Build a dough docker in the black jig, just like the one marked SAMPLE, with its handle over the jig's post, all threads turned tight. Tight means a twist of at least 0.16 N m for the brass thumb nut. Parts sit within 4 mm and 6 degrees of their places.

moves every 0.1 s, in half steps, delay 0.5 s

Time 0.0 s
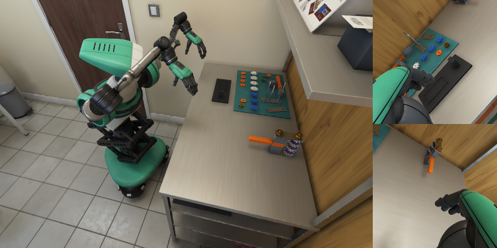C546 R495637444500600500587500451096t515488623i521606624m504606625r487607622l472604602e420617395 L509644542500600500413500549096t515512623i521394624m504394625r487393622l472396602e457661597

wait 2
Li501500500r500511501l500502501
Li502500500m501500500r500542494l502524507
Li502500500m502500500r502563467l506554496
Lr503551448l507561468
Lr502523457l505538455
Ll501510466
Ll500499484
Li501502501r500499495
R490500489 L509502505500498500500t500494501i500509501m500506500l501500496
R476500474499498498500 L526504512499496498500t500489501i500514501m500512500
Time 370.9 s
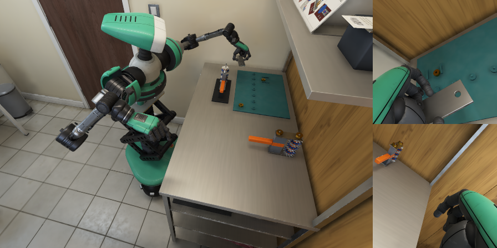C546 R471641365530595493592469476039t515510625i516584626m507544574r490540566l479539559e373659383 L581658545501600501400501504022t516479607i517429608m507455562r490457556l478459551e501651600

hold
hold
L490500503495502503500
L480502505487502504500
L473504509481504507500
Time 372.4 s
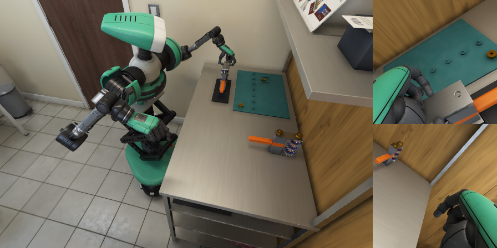C546 R471641365530595493592469476039t515510625i516584626m507544574r490540566l479539559e373659383 L562663540495599485403499525022t516479607i517429608m507455562r490457556l478459551e491668599

L500510500
L500510500
hold
L499502503
hold
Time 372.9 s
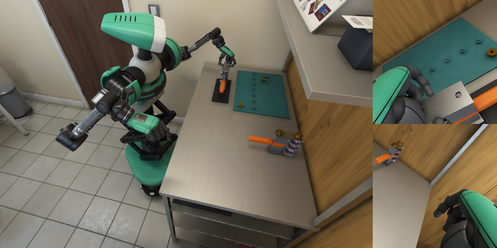C546 R471641365530595493592469476039t515510625i516584626m507544574r490540566l479539559e373659383 L562665540494599485403498525022t516479607i517429608m507455562r490457556l478459551e490669599

hold
L501498502496500502500
L499496503491500504500
L499492503487498504500
L497490504484496503500
L497490504483494502500
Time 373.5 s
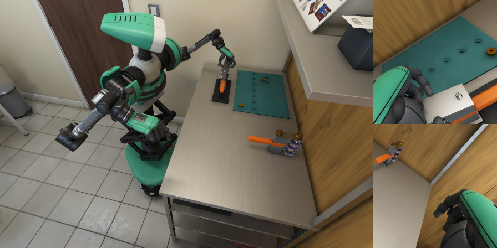C546 R471641365530595493592469476039t515510625i516584626m507544574r490540566l479539559e373659383 L562666540495599485403498525022t516479607i517429608m507455562r490457556l478459551e489670598

L496494502487496502500e491506500
L498496501494498501500
hold
L500496500
hold
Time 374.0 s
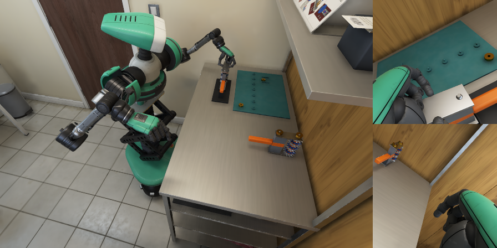C546 R471641365530595493592469476039t515510625i516584626m507544574r490540566l479539559e373659383 L561665540492596474403498523022t516479607i517429608m507455562r490457556l478459551e488673597

L500498500498500501500
L500500500496500502500
L500502500493500503500
L500502500490500503500
L501502502490500503500
hold
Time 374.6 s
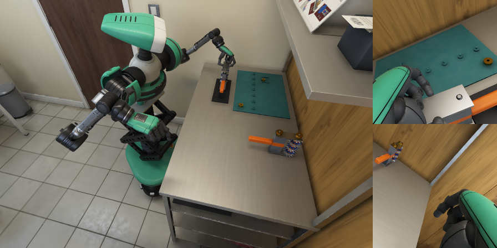C546 R471641365530595493592469476039t515510625i516584626m507544574r490540566l479539559e373659383 L561665540492595471403499522022t516479607i517429608m507455562r490457556l478459551e487673598

L500500500
hold
hold
hold
L500506500
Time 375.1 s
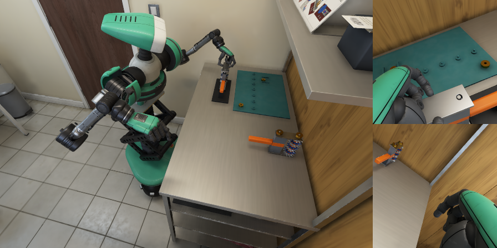C546 R471641365530595493592469476039t515510625i516584626m507544574r490540566l479539559e373659383 L561665540490593464403498522022t516479607i517429608m507455562r490457556l478459551e486675597

L500514500
L500514500503500501500
L500508500506500499500
L500506500513500496500
L500506500518500496500
L500504500518500496500
L500502500514500498500
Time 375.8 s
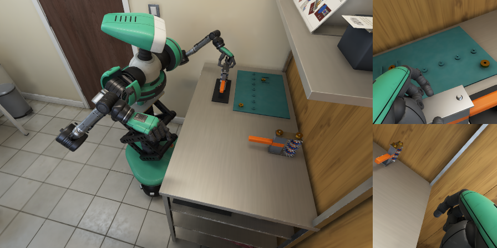C546 R471641365530595493592469476039t515510625i516584626m507544574r490540566l479539559e373659383 L561668540489593465403497522022t516479607i517429608m507455562r490457556l478459551e485676596

Lt502484494i503516493
hold
hold
hold
L500498500t501487495i502512495
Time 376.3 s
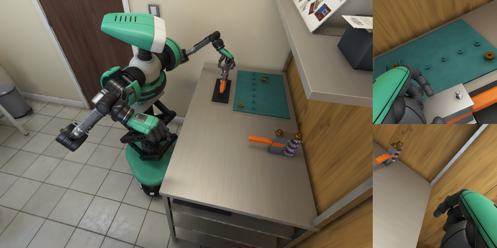C546 R471641365530595493592469476039t515510625i516584626m507544574r490540566l479539559e373659383 L562669540492597477402498522022t516479607i517429608m507455562r490457556l478459551e486673598

Lt500496499i500504499
Lt500501500i500499500
Lt500502500
Lt500503500i500497500
Lt499504500i499495500m500501502r500501502l500501501
Lt498509506i498490504m500501507r500501504l500501503
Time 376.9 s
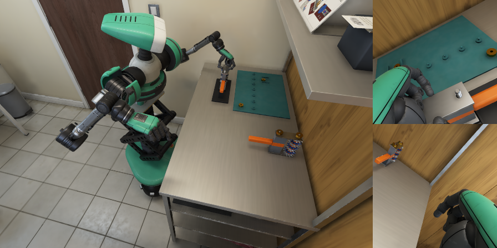C546 R471641365530595493592469476039t515510625i516584626m507544574r490540566l479539559e373659383 L562670541492597478402497522022t517479607i517429608m507455562r490457556l478459551e486673598

Lt499509509i499491507m500501508r500503505
Lt499506506i499493507m500501507r500501506l501501506
Lt500502503m500500505l501500504
L498496501r500499503
L498480501m500500502r500500502l500500502
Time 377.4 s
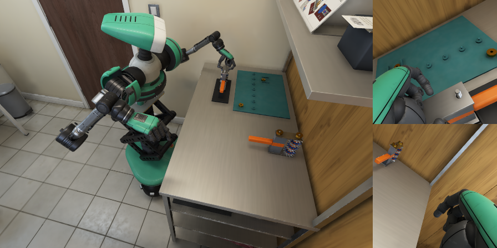C546 R471641365530595493592469476039t515510625i516584626m507544574r490540566l479539559e373659383 L562670541492597478402497522027t516483607i516425609m507455564r490458557l478459551e486672598

L500462500r500500502
L499454498t500501500
L499456498
L500470500r500500501l501501501
hold
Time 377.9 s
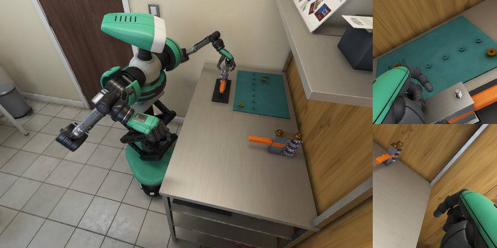C546 R471641365530595493592469476039t515510625i516584626m507544574r490540566l479539559e373659383 L561669541492597478402497522039t515490615i515416617m507456573r490459564l479460557e487672598

hold
hold
hold
hold
L500500500
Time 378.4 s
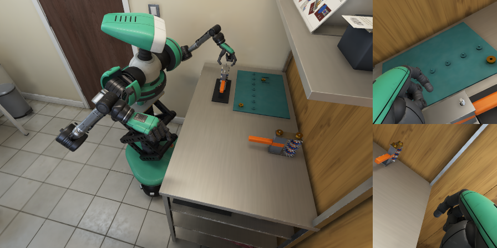C546 R471641365530595493592469476039t515510625i516584626m507544574r490540566l479539559e373659383 L561660541492597479402497522039t515491615i515416617m507457574r490460566l479461559e492667599

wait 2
L500500500i500499501m500500501
Lt501504504i501494505m499499512
Lt503512507i504486508m498489532
Lt500518507i505482506m499460547
Lt497515504i506487502m501441537
Lt500508501i505495500m502456517
Lt500504500i504498500m501474502
Li502499500m500489500
hold
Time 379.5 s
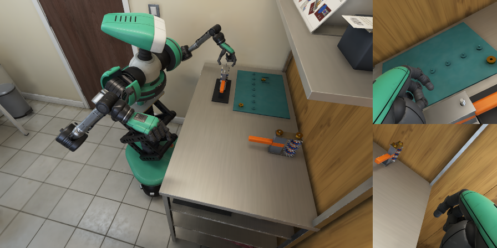C546 R471641365530595493592469476039t515510625i516584626m507544574r490540566l479539559e373659383 L562660541492597478402497522056t517499621i517404624m505452598r490460566l479461560e492667599

Lm500498500
L510490502
L523476507t500499500i500501500m500501499
L546466513502494499500t499494501i500507501m500506499
L572466521504488498500t499488501i500512501m500511500
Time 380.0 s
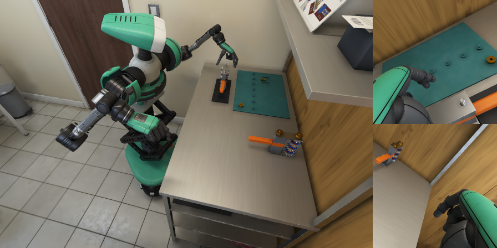C546 R471641365530595493592469476039t515510625i516584626m507544574r490540566l479539559e373659383 L562660541492597478402497522096t516512623i524395625m506395626r490460566l479461560e492667599

L589486524508482498500t500485501i500514500m500512500
L597512526510474497500t500487500i500512500m500513500
L599534525510468497500t500488500i500511500m500512500
L599542525512466497500t500486500i500512500m500512500
L599544525512466497500t500493500i500511500m500512500
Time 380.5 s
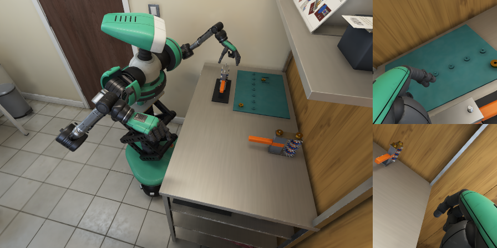C546 R471641365530595493592469476039t515510625i516584626m507544574r490540566l479539559e373659383 L569655543493598479402497519095t515508624i524400625m506398625r490460566l479461560e497659600

L599544525513464498500t500496500i500505500m500505500
L599546525511464499500t500497500i500503500m500505500
L599546525511466499500
L596550524512470501500t500499500m500501500e559422438
L594556525512472501500t501492499i500505499m500504499r500500499l500500499
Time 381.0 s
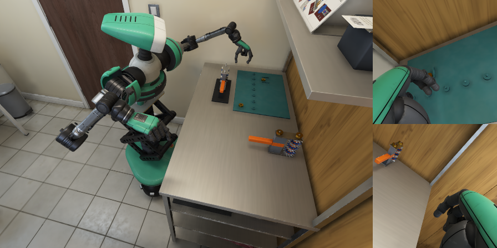C546 R471641365530595493592469476039t515510625i516584626m507544574r490540566l479539559e373659383 L594660550498599487400498494053t515487624i524420625m506418625r490460566l479461560e505644599

L589566524507478501500t500498500i500501500m500501500r499500500l500499500
L580568523504486498500i500499500
L562560519503492496500
L545548514m500499500
L524530508t500501500r501500500l500501500
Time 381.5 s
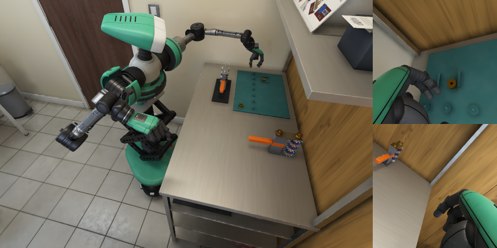C546 R471641365530595493592469476039t515510625i516584626m507544574r490540566l479539559e373659383 L619672557499600497406499466044t515483624i524425625m506424625r490460566l479461560e520622585

hold
hold
L500500500
hold
hold
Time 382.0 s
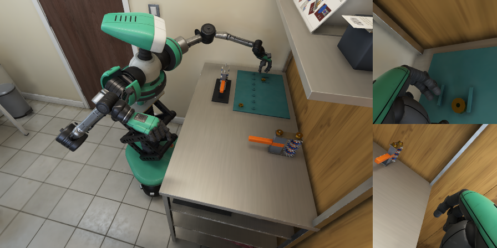C546 R471641365530595493592469476039t515510625i516584626m507544574r490540566l479539559e373659383 L636686562500600500409500458041t515481624i524425625m506425625r490460566l479460560e531623570

L503516492
L507530483
L511538481501498502500
L510538484
L505534491
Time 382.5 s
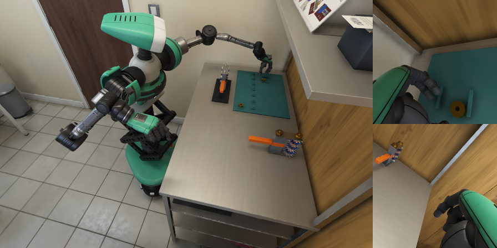C546 R471641365530595493592469476039t515510625i516584626m507544574r490540566l479539559e373659383 L637687562501600500409501458042t515482624i524425625m506425625r491459566l479461560e531624570

L501528497
L498516501
hold
hold
Lt500497500i500502500m500502500
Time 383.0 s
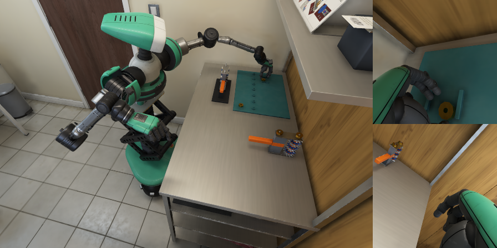C546 R471641365530595493592469476039t515510625i516584626m507544574r490540566l479539559e373659383 L639695558500600501410500457042t515482624i524425625m506425625r491460566l479461560e534627564

Lt500495500i500505500m500505500
Lt500495500
Lt500496500i500505500m500505500
Lt500496500i500504500m500505500
Lt500496500i500505500m500505500
Lt500496500i500505500m500505500
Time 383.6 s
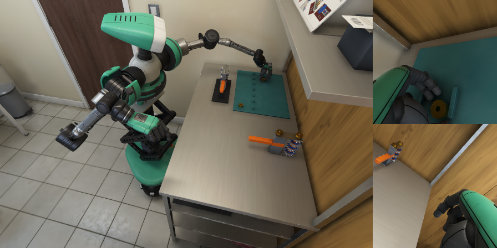C546 R471641365530595493592469476039t515510625i516584626m507544574r490540566l479539559e373659383 L638698558500600501410500457038t515479624i524427625m506427625r491460566l479461560e535628564

Lt500496500i500505500m500505500
Lt500499500i500501500m501500500
Lt500494498i500501499m500501499r500500499l500500499
Lt501489497i499503499m500503498r499500497l501500498
Lt501488497i499505499m500505498l501500497
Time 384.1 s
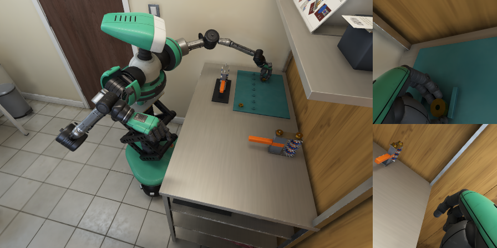C546 R471641365530595493592469476039t515510625i516584626m507544574r490540566l479539559e373659383 L638698558500600501410500457024t515474625i524435625m506435625r491460566l479461560e535628564

Lr500500497
Li499506498m500506498r500500497l501500497
hold
Lr500500497l501499498
Ll500500498
R500500500 L499496498r500499497l500500498
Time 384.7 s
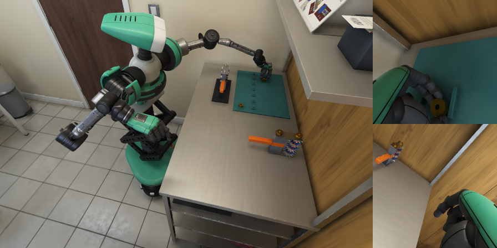C546 R471641365530595493592469476039t515510625i516584626m507544574r490540566l479539559e373659383 L638698558500600501410500457022t516472624i524435625m506435625r490460563l479461557e535628564

R504502500505502502500 L493484495
R508504498512506503500 L482468491r500499498l500499498
R513506498521510503500e497470493 L464448484
R517508498527512505500e496462491 L446432475r500499498l500499499
R520510499530512503500e500462491 L436420469
